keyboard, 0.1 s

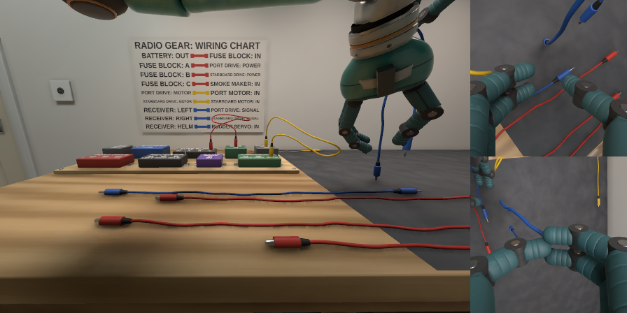R 315 -166 330, -14 91 40, 10 -38 92, 0, tips 0 -7 130, 12 3 131, -12 3 131. L 249 29 267, 47 82 33, 78 -22 -58, 26, tips 0 22 146, 12 -21 147, -12 -21 147. Base. Head 0 13. Camera 125, 0 22 98, 100 0 0

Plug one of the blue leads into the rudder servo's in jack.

-
